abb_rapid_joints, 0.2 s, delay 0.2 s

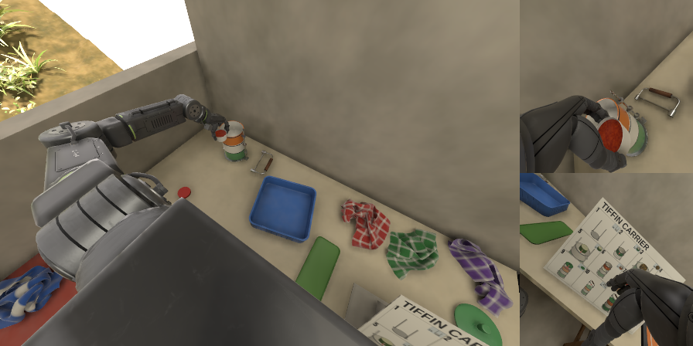R joints 27 117 -133 133 -87 -46 150, 59 -399 988, 0 0 -100, 100 0 0, 81, tips 13 -10 103, 18 89 104, 3 90 105, -11 90 102, -24 88 86. L joints 4 77 -16 88 79 -41 -3, 483 508 1025, 0 0 -100, -100 7 0, 48, tips 13 -4 104, 20 -64 106, 5 -65 105, -8 -35 50, -18 -34 45. Torso joints 886. Base. Head 35 55. Camera 110 42 1546, 47 33 -82, 57 -82 0
T_ROB_R: MoveAbsJ [27.5,117.0,-133.3,132.9,-87.5,-46.3,149.6], vmax, fine, tool0;
T_ROB_R: g_MoveTo 80.6;
T_ROB_R: Set_thumb [12.5,-10.4,103.3];
T_ROB_R: Set_index [17.7,89.0,104.3];
T_ROB_R: Set_middle [3.3,89.6,105.3];
T_ROB_R: Set_ring [-10.5,89.9,102.2];
T_ROB_R: Set_little [-23.7,87.9,85.8];
T_ROB_L: MoveAbsJ [3.6,76.7,-15.9,88.1,78.9,-40.7,-3.3], vmax, fine, tool0;
T_ROB_L: g_MoveTo 48.0;
T_ROB_L: Set_thumb [12.7,-4.3,104.4];
T_ROB_L: Set_index [19.6,-64.4,105.6];
T_ROB_L: Set_middle [5.4,-65.4,105.4];
T_ROB_L: Set_ring [-8.1,-35.3,50.0];
T_ROB_L: Set_little [-18.1,-34.2,45.4];
Set_torso [886.2];
Set_base [0.0,0.0,0.0];
Set_head [35.0,55.0];

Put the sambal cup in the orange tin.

T_ROB_L: MoveAbsJ [24.1,63.4,-21.2,71.7,72.3,-50.8,-11.4], vmax, fine, tool0;
T_ROB_L: g_MoveTo 33.5;
T_ROB_L: Set_thumb [12.7,-9.0,104.9];
T_ROB_L: Set_index [19.9,-62.1,104.5];
T_ROB_L: Set_middle [5.4,-62.8,104.5];
T_ROB_L: Set_ring [-8.2,-34.5,50.8];
T_ROB_L: Set_little [-17.9,-34.2,45.3];
Set_base [0.1,0.0,0.0];
